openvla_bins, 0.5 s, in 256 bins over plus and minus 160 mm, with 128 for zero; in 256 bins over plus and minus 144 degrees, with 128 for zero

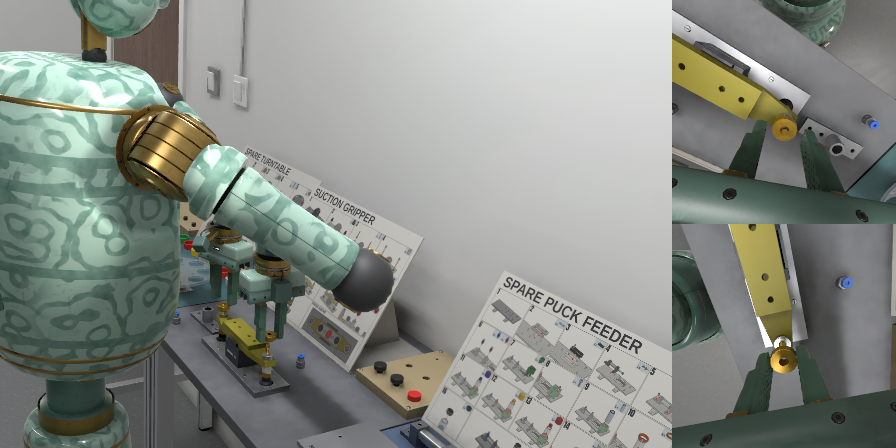R -120 198 1458, -7 95 30, 85 -10 52, 26. L -226 145 1620, -7 95 29, -76 -24 60, 37. Base. Camera 741, 7 -95 -30

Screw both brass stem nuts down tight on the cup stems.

128 135 130 128 128 128 37 128 128 128 128 128 128 85 128 128 128
